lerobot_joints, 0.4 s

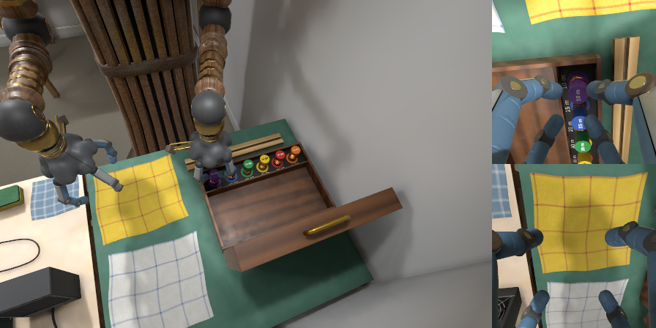R joints -25 -19 24 124 16 -106 -39, 396 -238 194, 0 14 -99, 70 70 10, 111, tips 0 -65 179, 65 0 179, 0 66 179, -65 0 179. L joints 1 -10 -22 111 -4 -101 59, 438 85 147, 2 0 -100, -77 -64 -1, 50, tips 0 36 178, 33 0 178, 0 -33 177, -34 -1 178. Torso joints 632. Camera 839 -25 922, -43 25 -87, 35 93 9
{"right_j1.pos": -24.5, "right_j2.pos": -18.7, "right_j3.pos": 23.8, "right_j4.pos": 124.1, "right_j5.pos": 16.3, "right_j6.pos": -106.3, "right_j7.pos": -38.8, "right_grip.pos": 57, "right_thumb_x.pos": 0.0, "right_thumb_y.pos": -65.3, "right_thumb_z.pos": 179.0, "right_index_x.pos": 65.5, "right_index_y.pos": 0.0, "right_index_z.pos": 179.0, "right_middle_x.pos": 0.0, "right_middle_y.pos": 65.6, "right_middle_z.pos": 179.0, "right_ring_x.pos": -65.5, "right_ring_y.pos": 0.0, "right_ring_z.pos": 179.0, "left_j1.pos": 1.3, "left_j2.pos": -9.6, "left_j3.pos": -21.7, "left_j4.pos": 111.3, "left_j5.pos": -3.9, "left_j6.pos": -101.1, "left_j7.pos": 58.9, "left_grip.pos": 25, "left_thumb_x.pos": 0.0, "left_thumb_y.pos": 35.9, "left_thumb_z.pos": 177.7, "left_index_x.pos": 33.3, "left_index_y.pos": -0.4, "left_index_z.pos": 177.6, "left_middle_x.pos": 0.4, "left_middle_y.pos": -33.5, "left_middle_z.pos": 177.3, "left_ring_x.pos": -33.8, "left_ring_y.pos": -1.0, "left_ring_z.pos": 178.0, "t1.pos": 631.8}

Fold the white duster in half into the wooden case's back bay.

{"right_j1.pos": -24.7, "right_j2.pos": -10.3, "right_j3.pos": 26.3, "right_j4.pos": 116.4, "right_j5.pos": 13.3, "right_j6.pos": -106.7, "right_j7.pos": -41.7, "right_grip.pos": 57, "right_thumb_x.pos": 0.0, "right_thumb_y.pos": -65.4, "right_thumb_z.pos": 179.1, "right_index_x.pos": 65.2, "right_index_y.pos": 0.0, "right_index_z.pos": 179.0, "right_middle_x.pos": 0.0, "right_middle_y.pos": 65.2, "right_middle_z.pos": 179.0, "right_ring_x.pos": -65.1, "right_ring_y.pos": 0.0, "right_ring_z.pos": 179.0, "left_j1.pos": -1.7, "left_j2.pos": -6.8, "left_j3.pos": -22.9, "left_j4.pos": 109.5, "left_j5.pos": -2.4, "left_j6.pos": -100.6, "left_j7.pos": 46.2, "left_grip.pos": 28, "left_thumb_x.pos": 0.0, "left_thumb_y.pos": 37.0, "left_thumb_z.pos": 179.2, "left_index_x.pos": 36.9, "left_index_y.pos": 0.1, "left_index_z.pos": 178.8, "left_middle_x.pos": 0.4, "left_middle_y.pos": -37.0, "left_middle_z.pos": 179.4, "left_ring_x.pos": -36.8, "left_ring_y.pos": 0.0, "left_ring_z.pos": 179.0, "t1.pos": 631.8}
